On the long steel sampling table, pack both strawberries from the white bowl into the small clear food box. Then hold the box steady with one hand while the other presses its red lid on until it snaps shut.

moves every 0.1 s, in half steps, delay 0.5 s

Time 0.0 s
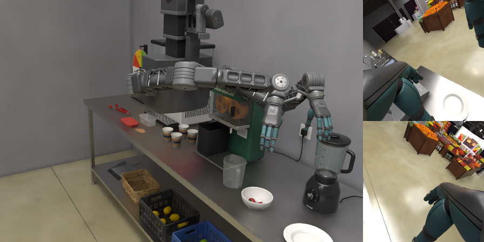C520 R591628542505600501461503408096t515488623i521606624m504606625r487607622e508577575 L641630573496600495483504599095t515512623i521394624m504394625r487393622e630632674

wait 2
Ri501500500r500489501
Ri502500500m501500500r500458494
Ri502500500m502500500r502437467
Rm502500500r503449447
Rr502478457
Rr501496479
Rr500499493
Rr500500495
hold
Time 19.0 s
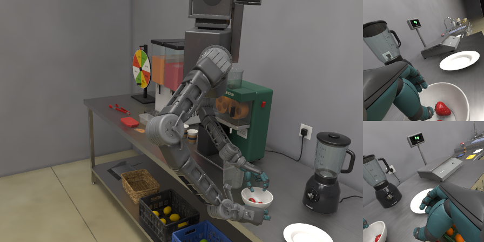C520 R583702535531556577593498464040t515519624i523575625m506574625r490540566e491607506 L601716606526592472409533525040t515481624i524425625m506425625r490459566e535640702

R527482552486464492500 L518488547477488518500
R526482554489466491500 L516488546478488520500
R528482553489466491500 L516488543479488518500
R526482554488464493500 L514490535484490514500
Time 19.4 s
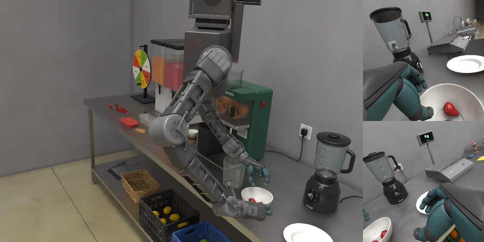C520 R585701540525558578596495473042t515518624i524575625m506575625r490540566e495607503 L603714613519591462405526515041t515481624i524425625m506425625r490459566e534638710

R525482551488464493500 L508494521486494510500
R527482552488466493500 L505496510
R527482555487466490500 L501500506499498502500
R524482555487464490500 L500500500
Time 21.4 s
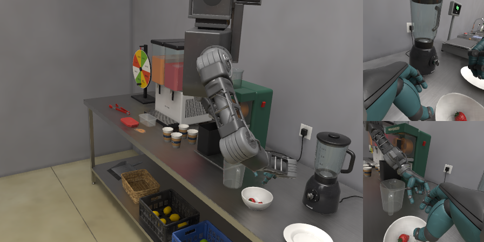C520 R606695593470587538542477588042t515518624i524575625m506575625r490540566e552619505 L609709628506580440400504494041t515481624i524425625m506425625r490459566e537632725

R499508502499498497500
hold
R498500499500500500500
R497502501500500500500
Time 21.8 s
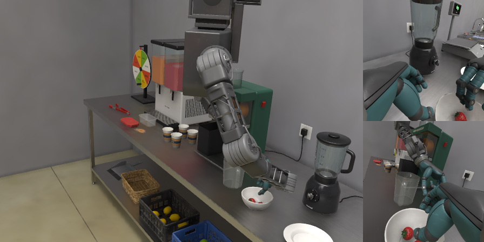C520 R603712599469588536515467593042t515518624i524575625m506575625r490540566e557628518 L609709629506580440400504494041t515481624i524425625m506425625r490459566e537632725

R494510506498504492500
R488522511498508485500
R481532516498512477500
R478538520498514473500
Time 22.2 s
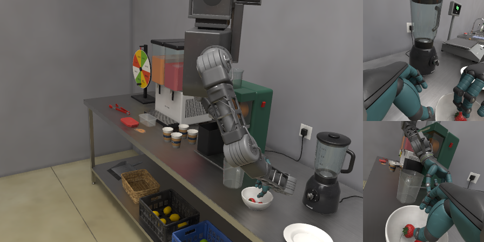C520 R602716600470588536511466593042t515518624i524575625m506575625r490540566e558629521 L609709628506580440400504494041t515481624i524425625m506425625r490459566e537632725

R479538518496512476500
R486534515496510483500
R493530512499506490500
R496530507500502496500
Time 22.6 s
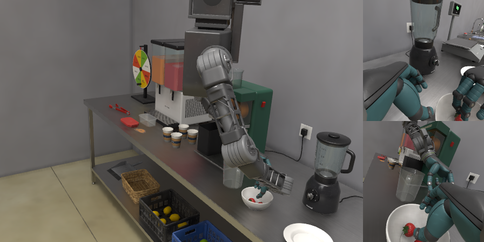C520 R601717601474590536511466593042t515518624i524575625m506575625r490540566e555630521 L609709628506580440400504494041t515481624i524425625m506425625r490459566e537632725

R500530507499500497500
R500528507t500504500i500496500m500496500
R497522505i500498500m500498500r500500499
R499514502i500496500m500497500
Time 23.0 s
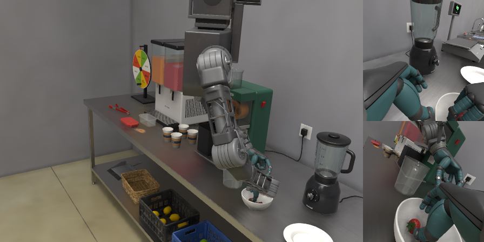C520 R598726605494593535514466593042t515518624i524575625m506575625r490540566e547633522 L609709629506580440400504494041t515481624i524425625m506425625r490459566e537632725

R500510500t500502500i500499500
Rt499503500i500497500m500497500r500500497
Rt499503500
R497494501i500497499m500497499r500500497
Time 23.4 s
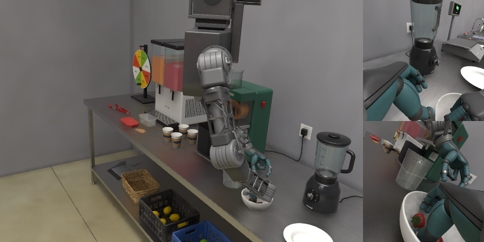C520 R597732606496594535514466593042t515518624i524575625m506575625r490540566e547636527 L609709628506580440400504494041t515481624i524425625m506425625r490459566e537632725

R499472497t499502500i500497499m500497499r500500497
R500452493
R502440489i500498500m500498500r500500497
R501430487m500498500r500501498
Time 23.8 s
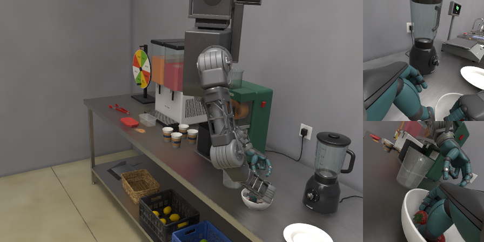C520 R598734606496594534514466593030t516527623i523571625m506571625r490540565e547636528 L609709628506580440400504494041t515481624i524425625m506425625r490459566e537632725

R503416483502500501500t500503500
R509418466506504506500i500498500m500498500r500501499
R524434439510510511500m500498500r500501499
R531456416514514516500t500504499i500497500m500497499 L497502493504504498500t500497500m500501500r500500499
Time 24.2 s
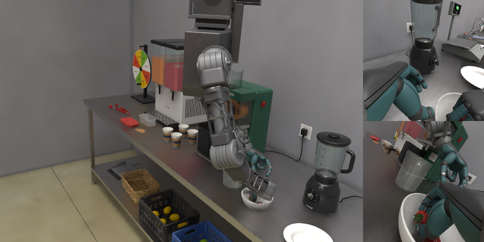C520 R597728606497594534514466593026t515528624i524568624m506569624r490540561e546634523 L609709629506580440400504494041t515481624i524425625m506425625r490459566e537632725

R537472403516516519500 L492506479510508492500t500494500i500502500m500502500r500500497
R535480409517520522500m500497499 L486508463515512488500t500500501i500500501m500500501r499500500
R529484424516524519500 L480510452521516485500t500502500m500499500r500500501e506518471
R520486444516528519500 L480512450524518484500i500499500e511520467
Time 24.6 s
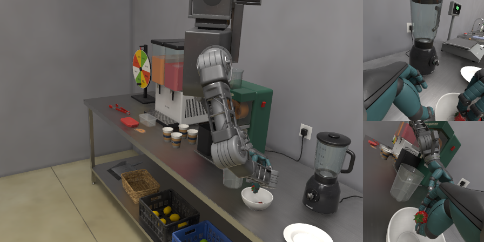C520 R598712601496593536515465592024t515528624i524568625m506568625r490541559e546626511 L609708629506580440400504494041t515481624i524425625m506425625r490459566e537632725

R511488464514530518500 L480514450523518482500e507520462
R505488477513532517500m500498500 L478512449523518482500
R503488483514532516500 L480512450522518483500
R502488485514532516500 L483510456520516487500
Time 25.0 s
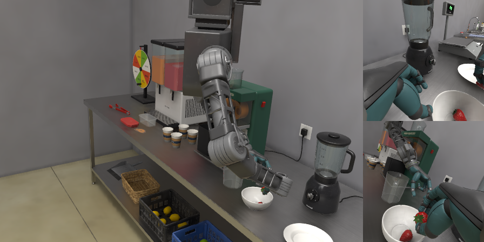C520 R605704583489588546531459586022t515529624i524566625m506567624r490542558e543621505 L608710624507583444400509500036t515478624i524426625m506426625r490459564e537633722

R500490486514530516500 L487508468516512489500
R501490487512530515500 L489506479509508494500
R501488487512532515500r500500501
R501488487513532517500t500502500
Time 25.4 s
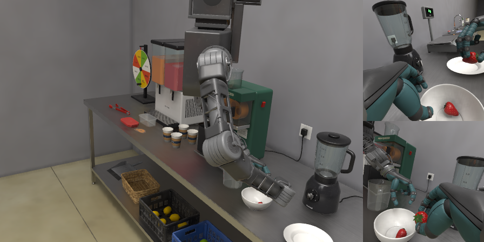C520 R608701575488581557552456573022t515529624i524566625m506566624r490542558e537620503 L604712615512589457403519514040t515481624i524425625m506425625r490459566e539638714

R500488486513532517500e461498502 L500500500500500500500
R501488487514532516500r500499501
R500490486514532516500t500502500m500499500r500499502
R501488487514530516500i500499500
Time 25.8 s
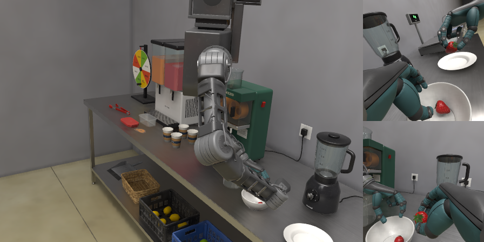C520 R609698572494573568574457552022t515529624i524566625m506566625r490542558e531619502 L600715607517593468407526527040t515481624i524425625m506425625r490459566e539640708

R501488487514530516500t500501500r500500502
R500488488514532516500r500500502
R500488488512532515500
R500488488512532515500r500499502
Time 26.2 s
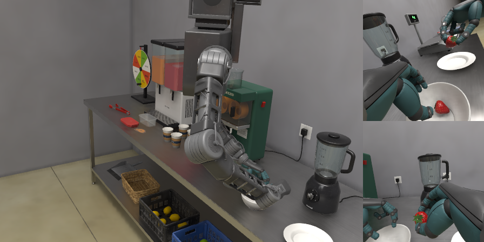C520 R609695569503566575588463529022t515529624i524566625m506566625r490542559e522618502 L600715607517593468408526528040t515481624i524425625m506425625r490459566e539640707

R500488488514530516500
R499490490512526515500t500501500
R501492491508522510500r500500501
R501494494505514508500
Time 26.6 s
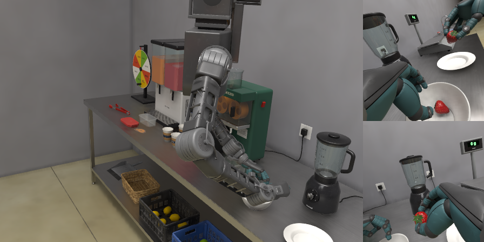C520 R610692566514559580596472504023t515528624i524566625m506566625r490541562e515617502 L600715607517593468408526528040t515481624i524425625m506425625r490459566e539640707

hold
hold
hold
hold
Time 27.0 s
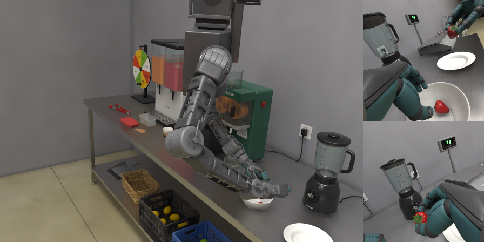C520 R610690564525554581597484481023t515528625i524566625m506566625r490540564e507617505 L600715607517593468408526528040t515481624i524425625m506425625r490459566e539640707

hold
hold
hold
L504522486506498499500
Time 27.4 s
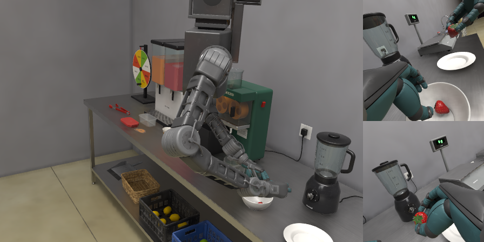C520 R610689563528553580596488475024t515527625i524566625m506566625r490540564e505617506 L600715607517593468408526528040t515481624i524425625m506425625r490459566e539640707

L509544475511496497500
R499500497 L508552468511496497500
L509550475509498496500
L508542484
L504534490
L503530495
L502528497t500497500i500504500m500504500
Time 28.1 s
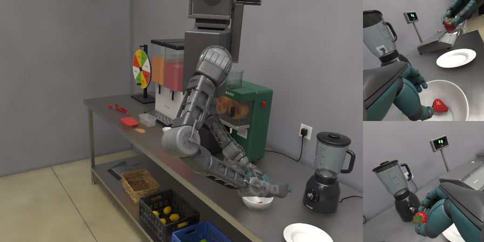C520 R610689563528553580596488475024t515527625i524566625m506566625r490540564e505617506 L601719604518594472407526527040t515481624i524425625m506425625r490459566e540642702

R500500500 L504522498t500496500i500502500m500501500r500500499
L502514501t500497500i500503500m500503500r500501500
L500506500t500497500m500501500
Lt500495499i500503499m500503499r500500497
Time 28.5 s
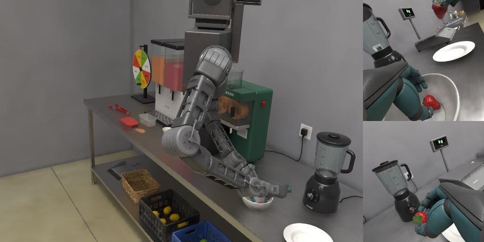C520 R610689563528553580596488475024t515527625i524566625m506566625r490540564e505617506 L603729600520595476408526528040t515481624i524425625m506425625r490459566e542644693

Lt500495499r500500497
Li500502500m500502500r500500497
Lr500500497
L499490502t500497500i500502500m500501500
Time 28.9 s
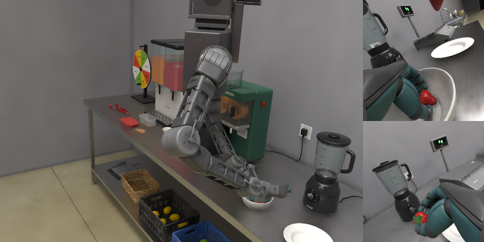C520 R610689563528553580596488475024t515527625i524566625m506566625r490540564e505617506 L603733600520595476408526528034t515477624i524428625m506427625r490460566e544644690

L496472502m500502500r500500497
L494458506t500497500i499503500r500499498e486494527
L494450506t500497500m500502500e486494529
L496440507t500496500i500503500m500502500r500499499e483492532
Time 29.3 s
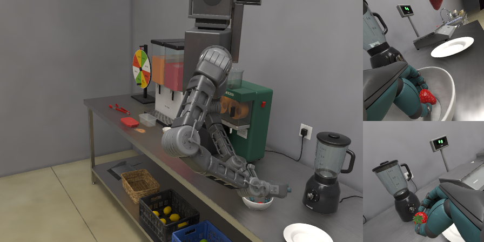C520 R610689563528553580596488475024t515527625i524566625m506566625r490540564e505617506 L603734600519595476407526528028t515474623i524430624m506430624r490460563e544644690

L494426506t500496499i500504499r499499499e481490535
L492418505496498500500t500495499m500503500
L488418500489494498500
L485428493480490497500
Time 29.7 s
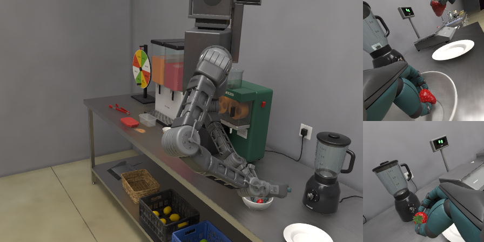C520 R610689563528553580596488475024t515527625i524566625m506566625r490540564e505617506 L603728600519595476407526528026t515473624i524431625m506431625r490460559e542644693

L485444486474486496500i500503500
L486456482471486494500
L485460479468486494500t501495499m500502499
L484462481468484494500i499504499
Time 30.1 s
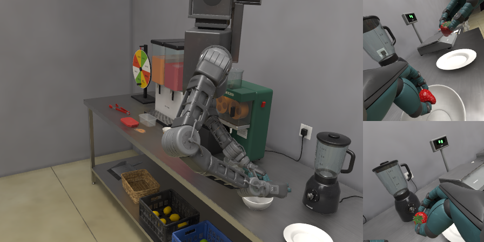C520 R610689563528553580596488475024t515527625i524566625m506566625r490540564e505617506 L601713602520595475407526527024t515472624i524432625m506433625r490458558e538641700

L484462483470484495500t501496499i499503499
L486468484474488496500t500498500m500501500r501500501
L491476488480490497500i500502500r501500502
L494486491488494497500
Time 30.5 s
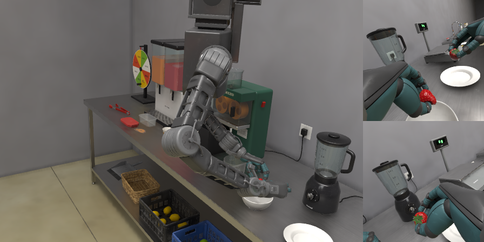C520 R610689563528553580596488475024t515527625i524566625m506566625r490540564e505617506 L599700599525589461406532513023t515472624i524433625m506434625r489458558e531639702

Lr500501502
hold
L502500501t501498500r500501502
hold
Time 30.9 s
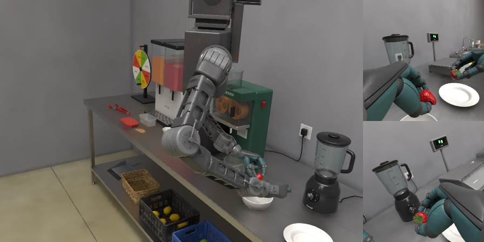C520 R610689563528553580596488475024t515527625i524566625m506566625r490540564e505617506 L596693595532579447407536498022t515471624i523433625m506434625r489458558e527638702

Lr500500502
hold
Lr500500502
hold
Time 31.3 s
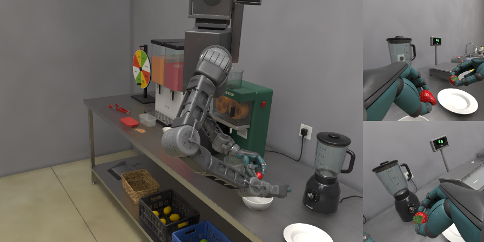C520 R610689563528553580596488475024t515527625i524566625m506566625r490540564e505617506 L595690593535574443408537491023t515472624i524433626m506434625r490459561e527638701

B498502500
B495504500
B492507500
B490511500
Lt500498499 B487514500
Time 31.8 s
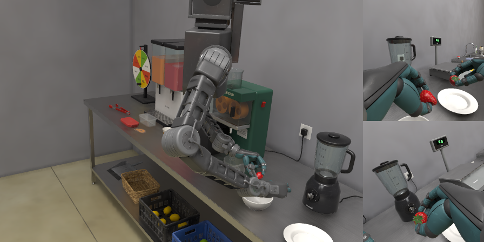C520 R610689563528553580596488475024t515527625i524566625m506566625r490540564e505617506 L595690593535574443408537492024t515473625i524433626m506434625r490459563e527638701

B484516500
B482518500
B480521500
B477524500
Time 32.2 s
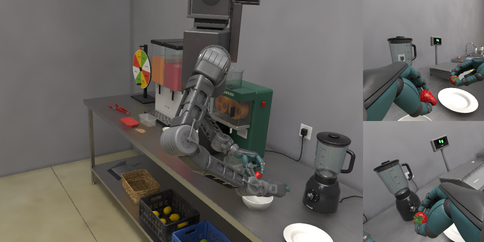C520 R609689565528553580596488475024t515527625i524566625m506566625r490540564e503617508 L593690595535574443408537492024t515473625i524433626m506434625r490459564e525638703

Lr500500501 B474526500
B471529500
B469532500
B467534500
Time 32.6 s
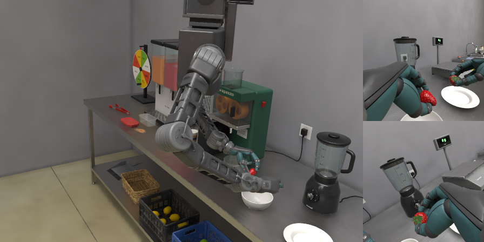C520 R604689573528553580596488475024t515527625i524566625m506566625r490540564e498617516 L589690603535574443408537492024t515474624i524433626m506434625r490459564e520638711

B465535499
B463538499
B461540500
B459542500
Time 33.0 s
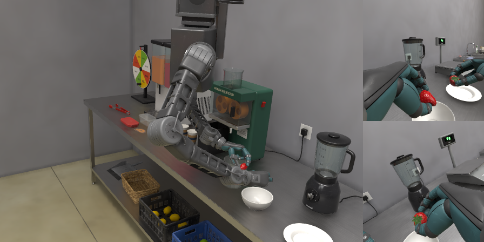C520 R595689585528553580596488475024t515527625i524566625m506566625r490540564e490617528 L580690616535574443408537492024t515474624i524433626m506434625r490459565e512638724

B457544500
B455545500
B454547500
B453548500
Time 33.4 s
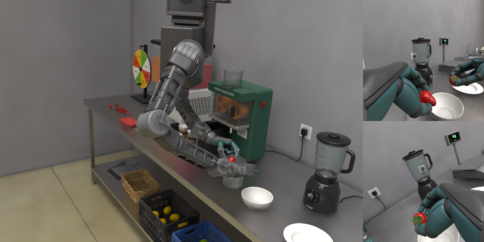C520 R583689603528553580596488475024t515527625i524566625m506566625r490540564e478617546 L568690633535574443408537492024t515474624i524433626m506434625r490459565e500638742

B451549500
B450551500
B449552500
B448553500
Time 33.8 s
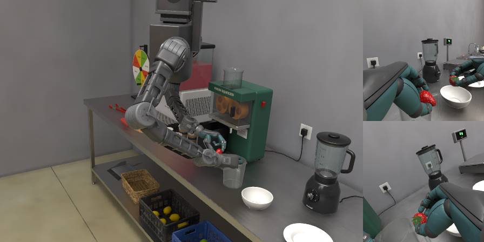C520 R569689625528553580596488475024t515527625i524566625m506566625r490540564e463617568 L554690655535574443408537492024t515474624i524433626m506434625r490459565e486638763

B447554500
B447554500
B446555500
B446555499
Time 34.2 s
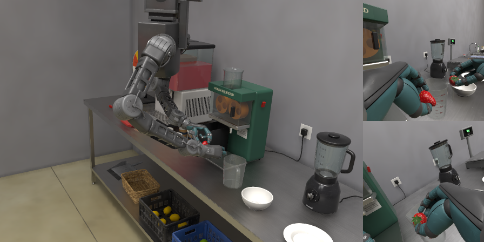C520 R555689646528553580596488475024t515527625i524566625m506566625r490540564e447617593 L540690677535574443408537492024t515474624i524433626m506434625r490459565e469638788

B446555499
B446555500
B446555500
B446555500
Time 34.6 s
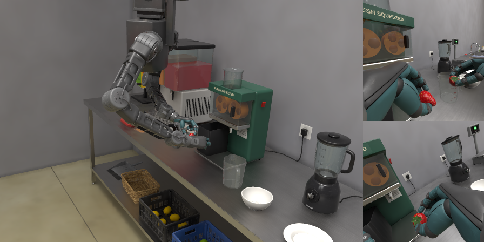C520 R535689677528553580596488475024t515527625i524566625m506566625r490540564e429617620 L520690707535574443408537492024t515474624i524433626m506434625r490459565e452638815

B446554500
B447554500
B448553500
B448552500
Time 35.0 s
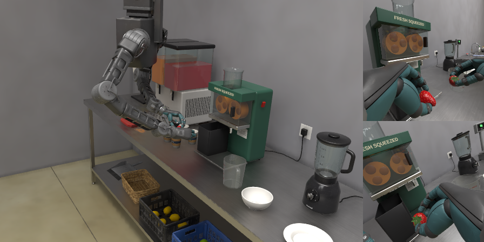C520 R519689701528553580596488474024t515527625i524566625m506566625r490540564e411617647 L504690731535574443408537492024t515474624i524433626m506434625r490459565e433638843

B449551500
B451551500
B452549500
B453547500
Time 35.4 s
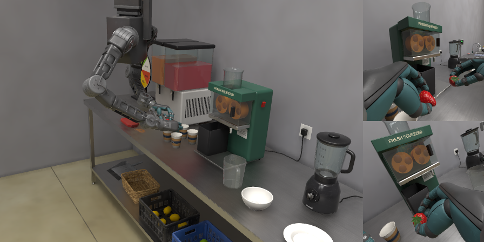C520 R501689728528553580596488474024t515527625i524566625m506566625r490540564e393617675 L486690759535574443408537492024t515474624i524433626m506434625r490459565e415638870

B455546500
B456544500
B458542500
B460541499
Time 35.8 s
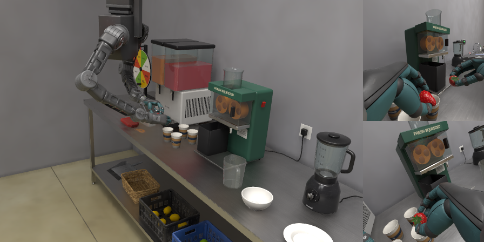C520 R481689758528553580596488474024t515527625i524566625m506566625r490540564e376617701 L466690788535574443408537492024t515474624i524433626m506434625r490459565e398638896

B462539499
B464537500
B466534500
B468532500
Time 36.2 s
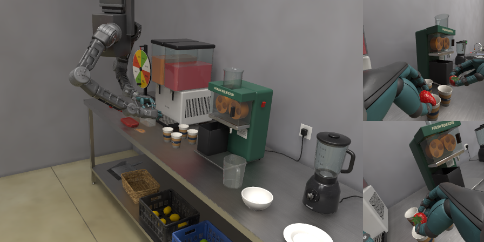C520 R468689778528553580596488474024t515527625i524566625m506566625r490540564e360617724 L453690809535574443408537492024t515474624i524433626m506434625r490459565e383638919

B471530500
B473528500
B475525500
B478522500
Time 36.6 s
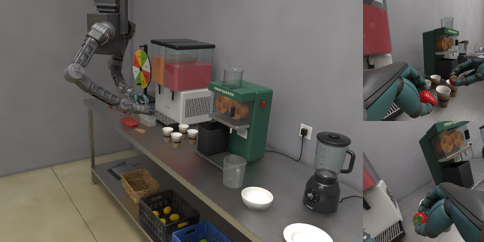C520 R454689798528553580596488474024t515527625i524566625m506566625r490540564e347617744 L439690829535574443408537492024t515474624i524433626m506434625r490459565e370638939

B481519500
B483517500
B486514500
B489511500
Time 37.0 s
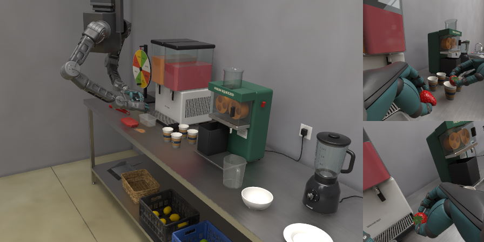C520 R443689816528553580596488474024t515527625i524566625m506566625r490540564e337617759 L428690846535574443408537492024t515474624i524433626m506434625r490459565e360638954

B492509500
B494506500
hold
hold
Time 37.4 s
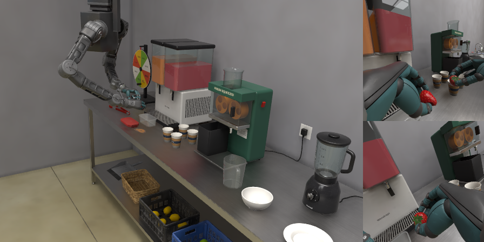C520 R437689825528553580596488474024t515527625i524566625m506566625r490540564e330617769 L422690855535574443408537492024t515474624i524433626m506434625r490459565e353638964

hold
hold
hold
hold
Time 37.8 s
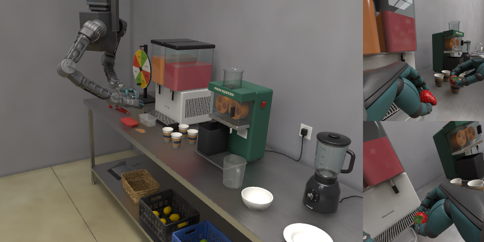C520 R433689831528553580596488474024t515527625i524566625m506566625r490540564e327617774 L418690861535574443408537492024t515474624i524433626m506434625r490459565e350638969

hold
hold
hold
L510508506508506503500
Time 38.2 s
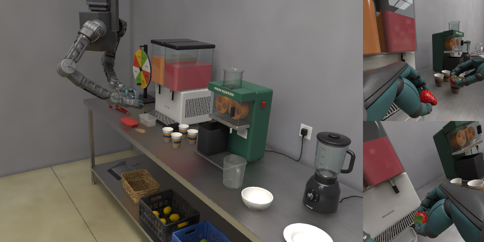C520 R433689831528553580596488474024t515527625i524566625m506566625r490540564e327617774 L418690861535574443408537492024t515474624i524433626m506434625r490459565e350638969

L521516515514514504500
L532522525519520507500
L535524527524522508500
L538524526524524508500
L538526526524524508500
L538526526525524509500
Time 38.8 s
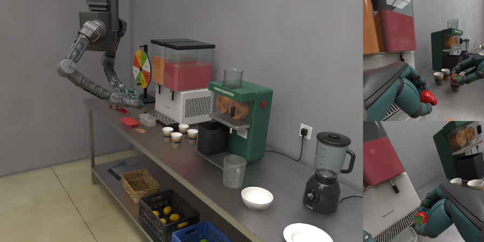C520 R433689831528553580596488474024t515527625i524566625m506566625r490540564e327617774 L419691862532577445407536496024t515474624i524433626m506434625r490459565e350638969

L536528525525524509500
L536528525525524509500
L535528527525524509500
L535528527525524509500
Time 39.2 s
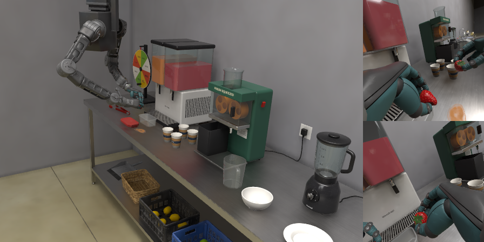C520 R433689831528553580596488474024t515527625i524566625m506566625r490540564e327617774 L426697868520586453406531517024t515474624i524433626m506434625r490459565e357639974

L537528528525524509500
L536526525524524508500
L535526524524522508500
L526520519519516507500
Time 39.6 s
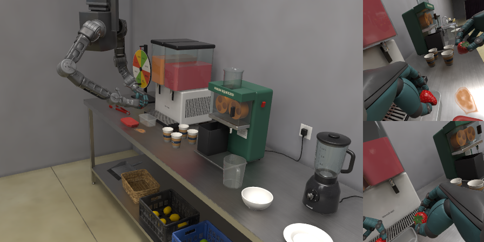C520 R433689831528553580596488474024t515527625i524566625m506566625r490540564e327617774 L434703874508594468410520538024t515474624i524433626m506435625r490459565e374639981

L519514512513512506500e545488500
L507508507
hold
L497500501500500500500
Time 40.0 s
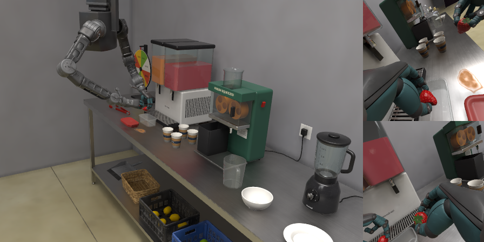C520 R433689831528553580596488474024t515527625i524566625m506566625r490540564e327617774 L441709880498599485418507556024t515474624i524433626m506435625r490459565e392637984

hold
hold
hold
hold
